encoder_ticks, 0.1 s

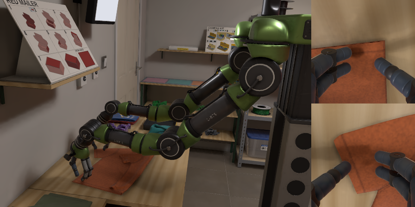R joints 2 39 54 9 -54 166, 763 -226 34, 0 0 -100, -99 -17 0, 31, tips 0 -25 146, 12 23 146, -12 23 147. L joints -11 38 56 10 -56 164, 741 76 34, -1 0 -100, 91 -41 -1, 30, tips 0 24 146, 12 -23 147, -12 -23 147. Torso joints 582. Base. Camera 266 1129 678, 14 -95 -27, -99 -16 4
2066,2493,2667,2150,1431,3935,31,0,-25,146,12,23,146,-12,23,147,1923,2480,2689,2166,1414,3912,30,0,24,146,12,-23,147,-12,-23,147,582,0,0,2048

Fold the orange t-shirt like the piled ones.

2066,2502,2633,2154,1458,3929,30,0,-24,145,12,23,146,-12,23,147,1923,2492,2651,2169,1443,3906,30,0,24,146,12,-23,147,-12,-23,146,582,0,0,2048
